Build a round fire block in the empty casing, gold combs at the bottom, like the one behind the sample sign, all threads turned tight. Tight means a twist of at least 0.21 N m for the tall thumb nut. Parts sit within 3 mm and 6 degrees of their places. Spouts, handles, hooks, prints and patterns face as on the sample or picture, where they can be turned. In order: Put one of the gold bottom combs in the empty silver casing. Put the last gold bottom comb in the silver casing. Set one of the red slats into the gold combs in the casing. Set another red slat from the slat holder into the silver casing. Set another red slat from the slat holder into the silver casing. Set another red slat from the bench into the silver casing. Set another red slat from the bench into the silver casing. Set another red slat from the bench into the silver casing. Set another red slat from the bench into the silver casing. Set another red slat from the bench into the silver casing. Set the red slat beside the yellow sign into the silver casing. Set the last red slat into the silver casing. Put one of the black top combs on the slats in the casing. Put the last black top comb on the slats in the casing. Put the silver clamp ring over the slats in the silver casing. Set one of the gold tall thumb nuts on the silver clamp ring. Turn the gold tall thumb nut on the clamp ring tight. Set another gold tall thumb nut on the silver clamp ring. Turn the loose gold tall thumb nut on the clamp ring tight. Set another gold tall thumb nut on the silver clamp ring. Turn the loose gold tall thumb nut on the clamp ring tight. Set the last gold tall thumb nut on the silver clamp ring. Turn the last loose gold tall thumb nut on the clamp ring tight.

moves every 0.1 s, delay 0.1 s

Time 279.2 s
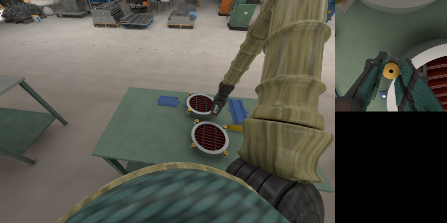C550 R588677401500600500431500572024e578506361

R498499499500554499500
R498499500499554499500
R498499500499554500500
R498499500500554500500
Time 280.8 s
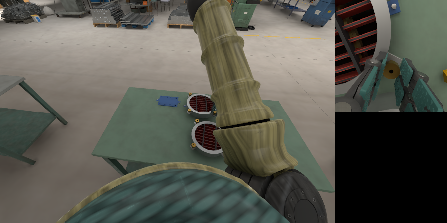C550 R588677401499600500565500424024e525522371

R498499500499506500500
hold
R501500499500497500500
R501500499500486500500
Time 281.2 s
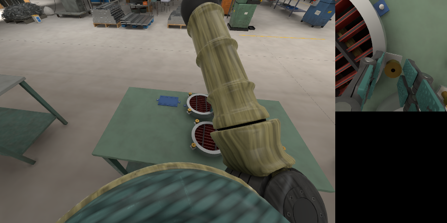C550 R587677401499600499555500417035e523523371

R500499499500472500500
R500499500500459500500
R499499500500451500500
R500499500501447500500
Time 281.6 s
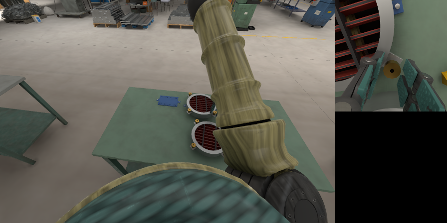C550 R587677401500600499588500453035e533517370

R499500499500445501500
R500500499500446501500
R500499500500446500500
R499499500500446500500
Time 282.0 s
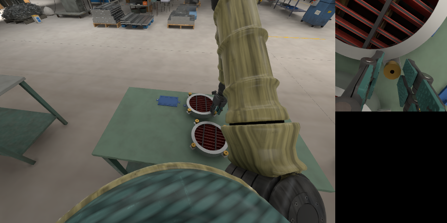C550 R587677401500600499597500523035e545512368

R499499499500446500500
R500499499500446501500
R500500499500447501500
R500500500500446500500
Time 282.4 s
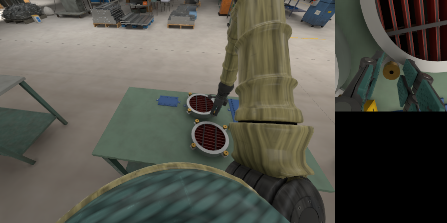C550 R587677401500600500539500592035e563507365

R499499500500446500500
R499499499500446500500
R500500499500446501500
R500500499500446501500
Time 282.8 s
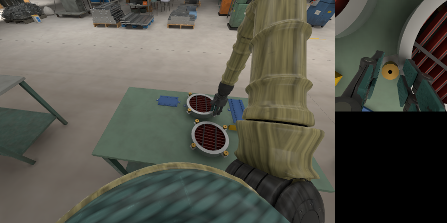C550 R587677401501600500459500591035e574507362

R500500499500446500500e527500492
R499499500500447500500
R499499500500447500500
R500499499500446500500
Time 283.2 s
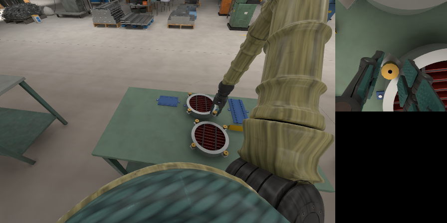C550 R587677401500600500405500532035e585507359

R500499499500446501500
R500500499500447501500
R500500500500446500500
R499500500500447500500
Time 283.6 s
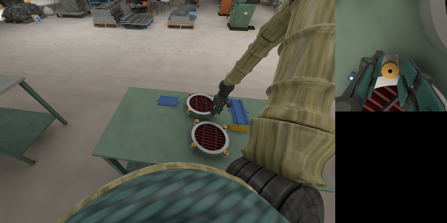C550 R587677401499600500412499452035e598509355

R499499500500446500500
R500499499500446500500e537512486
R500499499500447501500
R500500500500446501500
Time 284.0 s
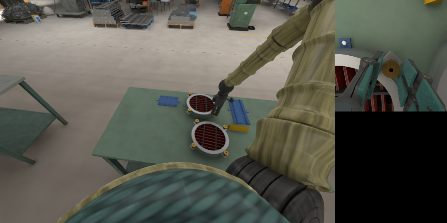C550 R587677401500600500476499403035e615515349

R500500500501446500500
R499500500500446500500e532519486
R498499499500447500500
R499500499500455501500
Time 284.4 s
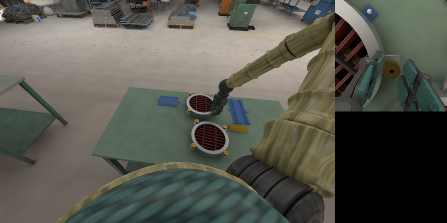C550 R587677401500600499555499416035e628523343

R499499500500466501500e517513491
R500500500500481500500
hold
R499499499
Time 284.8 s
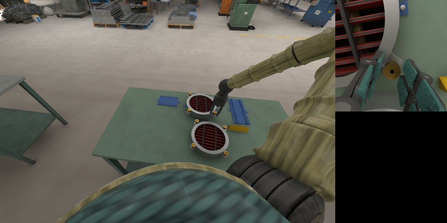C550 R587677401500600499584500446035e632526341

R499499499500500500487
hold
hold
hold
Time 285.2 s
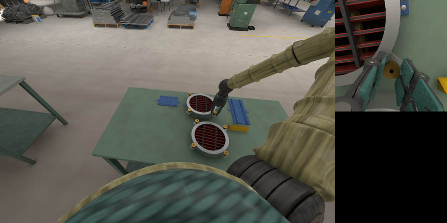C550 R587677401500600499585500447025e633526341

hold
R499499500500500500496
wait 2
R499499500500514500500
R499499500500529500500e488491506
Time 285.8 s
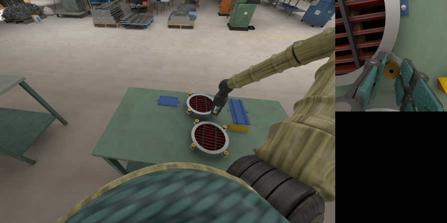C550 R587677401499600499580500440025e631525341

R498499500500542499500e482486509
R499499500500550499500
R499499500500554499500
R499499500500554499500e465481515
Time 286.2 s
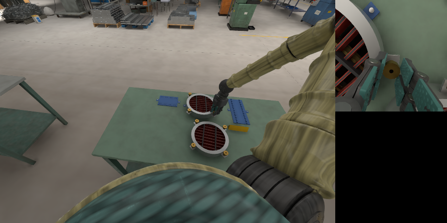C550 R587678401499600500521500402025e621518346

R499499499500554499500
R499499499500554499500
R499499499500554499500
R498499499499555499500
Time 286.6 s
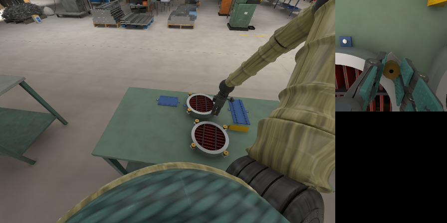C550 R587677401499600501442500418025e605511352

R498499499499554499500e468491512
R499499499500553499500
R499499499500553500500
R498499499500555499500
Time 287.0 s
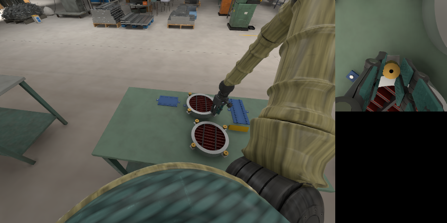C550 R587677401499600501401499487025e592508357

R498499499499554499500
R498499499499554500500
R498499499500554500500
R498499499500554499500
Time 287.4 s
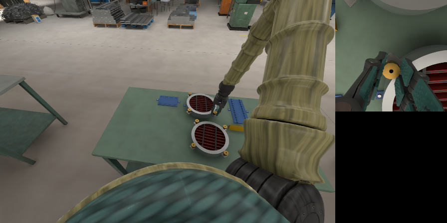C550 R587677401500600501424499565025e580507360

R498499499500554499500
R497499499500554500500
R498499499499554500500
R498499500499554500500e476502507
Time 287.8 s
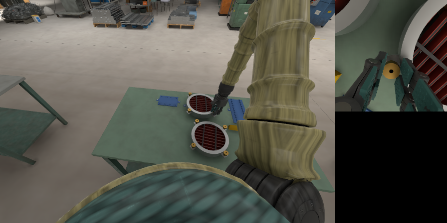C550 R588677401501600501485500599025e572507363

R497499500500554500500
R498499500500554500500
R498499500500554500500
R498499500500554499500
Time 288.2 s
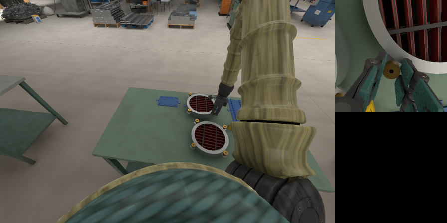C550 R588678401500600500570500571025e558509366

R498499500500554499500
R498499500500554500500
R498499500500554500500
R498499500499554499500
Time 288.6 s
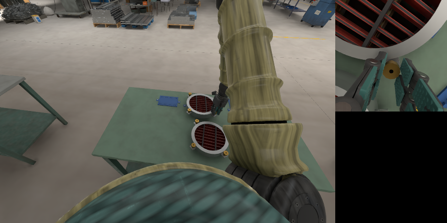C550 R588678401499600500600501506025e546512368

R498499500499554499505
R498499500500553499500
R498499500500545500500
R499499500499534500510
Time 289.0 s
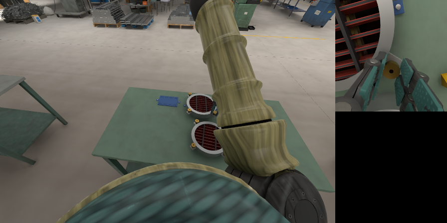C550 R588678400500600500574500433025e530519371

R498499500499519500500
hold
hold
R501499499500497500500
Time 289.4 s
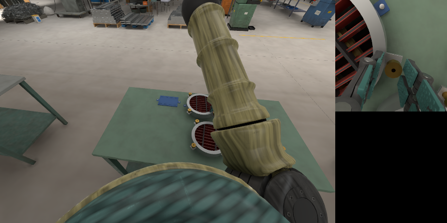C550 R587678401499600500556500417035e524523371

R501499500500486500500
R500499500500472500500
R500500499500460500500
R499500499500451500500
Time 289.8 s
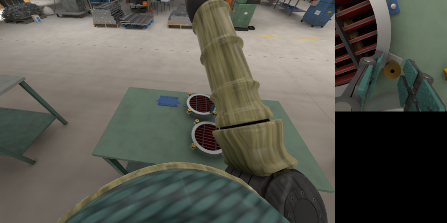C550 R587678401500600499583500444035e530519371

R500499499501446500500
R499499499500445501500
R500499499500446501500
R500500500500447500500
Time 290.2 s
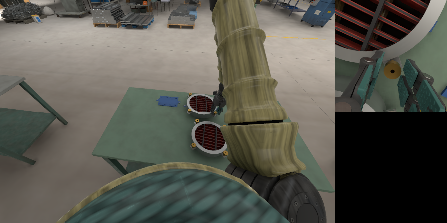C550 R587678401500600499597500523035e546512368

R499500500500446500500
R499499500500446500500
R500499499500446501500
R500500499500446501500
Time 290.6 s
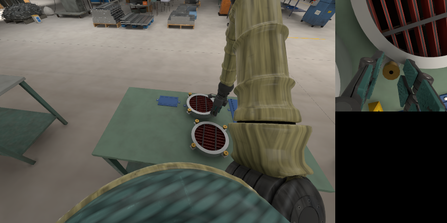C550 R587678401501600500558500582035e556509366

R500499500500446500500
R499499500500446500500
R499499499500446501500
R500500499500446501500
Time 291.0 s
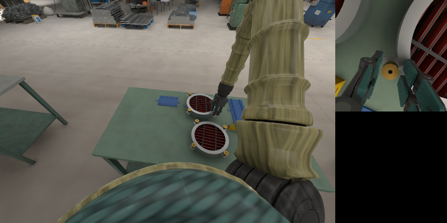C550 R587678401500600500468500595035e572507363

R500500499500447500500
R500500499500447500500e526500492
R499499500500447500500
R500499500500446501500
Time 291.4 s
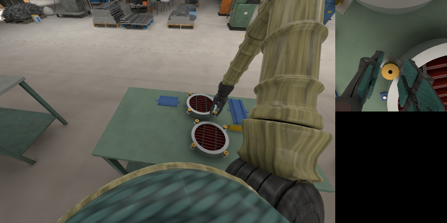C550 R587677401500600500409500542035e583507360

R500499499500446501500
R499500500500446500500
R499500500500446500500
R499499499500446500500
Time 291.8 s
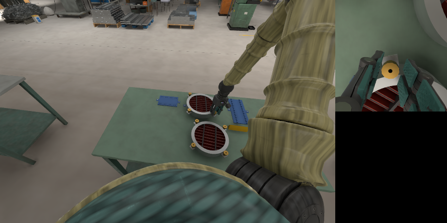C550 R587678401500600500408500461035e595508356

R500499499501446501500
R501500499500446501500e538511486
R500500500500446500500e539514485
R499500500500446500500
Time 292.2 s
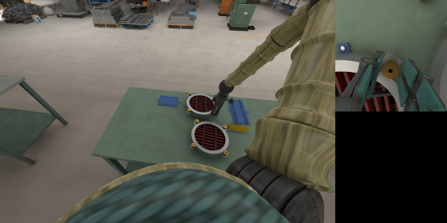C550 R587677401500600500467500406035e610513351

R499499500500447500500
R499499500500447500500
R499500499500446501500e534520485
R500500499500448501500
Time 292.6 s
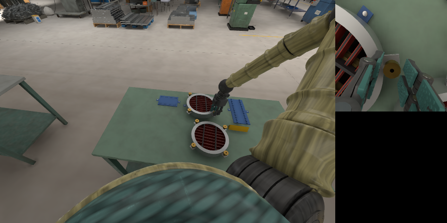C550 R587677401500600499537499407035e621518346

R500500500500455500500e523516489
R499499500500465500500
R499499499500481500500
R498499499500494500500
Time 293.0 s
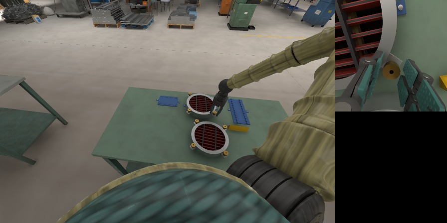C550 R587678400500600499584500445035e632526341

hold
R499499499500500500487
hold
R500500500
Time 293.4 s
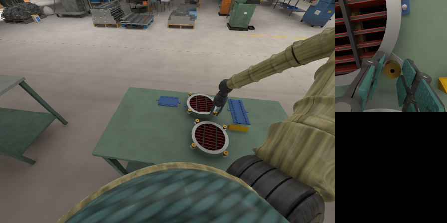C550 R588677401500600499585499447026e633526341

hold
hold
R499500500501500500495
hold
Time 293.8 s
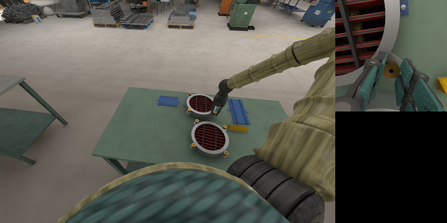C550 R587677401500600499585499447025e633526341

hold
R499500500500514500500
R499500500500530500500e489492506
R498500500500542500500
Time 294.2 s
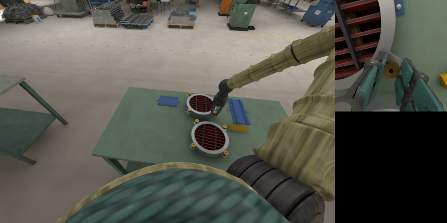C550 R587677401500600500572500430025e630524342

R498500500500550500500
R499500500500554500500e470482514
R499500500500555499500e467482515
R499500500499555499500
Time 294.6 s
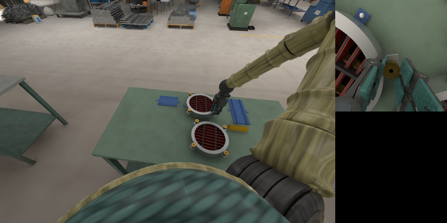C550 R587677401499600500511500401025e622518346

R499500500499554499500
R499500499500554499500
R499499499500555499500
R499499499499554499500
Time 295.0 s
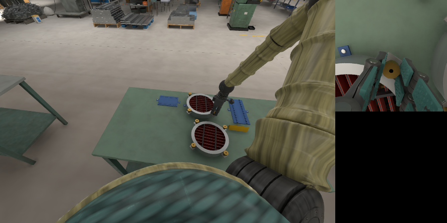C550 R587678401499600501434500425025e606511352

R499499499499554499500
R499499499500554499500
R498499499500554499500
R498499499500554499500e475497508
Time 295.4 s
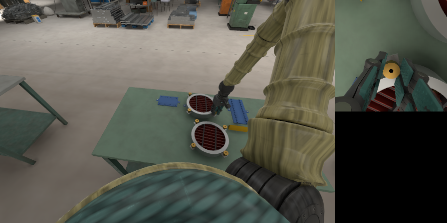C550 R587678401500600501400500498025e591508357

R498499499500554500500
R498499499500554500500
R498499499499553500500
R498499499499554500500
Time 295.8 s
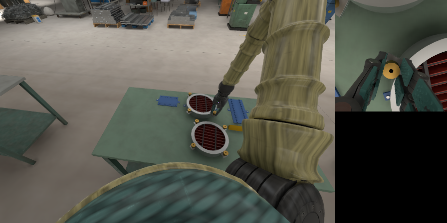C550 R587678401500600501430500572025e580507360

R497499499500555500500
R497499499500554499500
R497499499499553500500
R497499500499553500500
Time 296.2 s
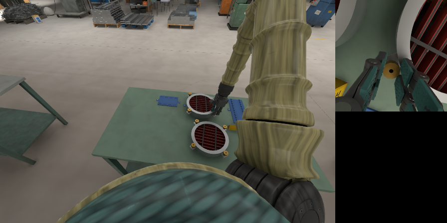C550 R588678401501600501506499600025e569507363

R497499500500554500500
R497499500500554500500
R497499500500554500500
R497499500499554500500
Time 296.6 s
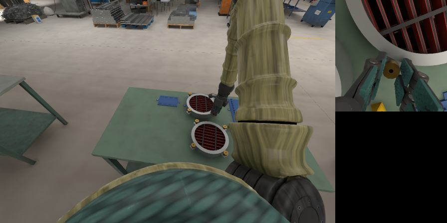C550 R588678401500600500577500563025e557509366

R498499500499555500500
R498499500500554499500e463514507
R498499500500553499500
R498499500500553500500
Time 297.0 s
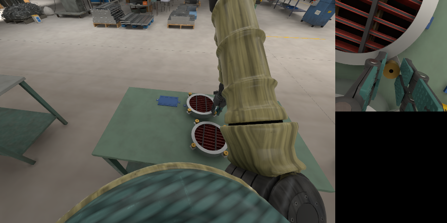C550 R588678400500600500599500485025e542514369

R498499501500552500500
R498499501499545499500
R498499501499534499510
R498499500500519499500
